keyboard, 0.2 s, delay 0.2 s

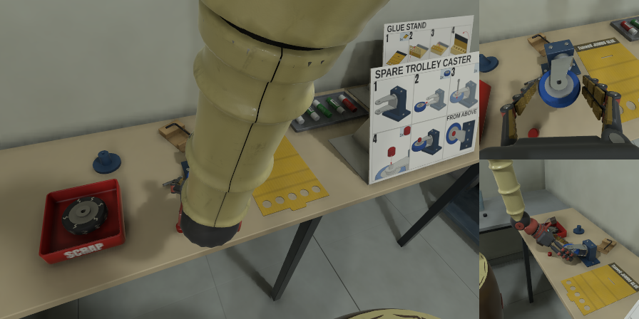R -49 498 409, -11 65 75, 99 0 14, 103. Base. Camera 562, 4 72 69, 100 -6 0

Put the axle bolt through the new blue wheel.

> d1 r36 s14 k1 e9 l1 x40
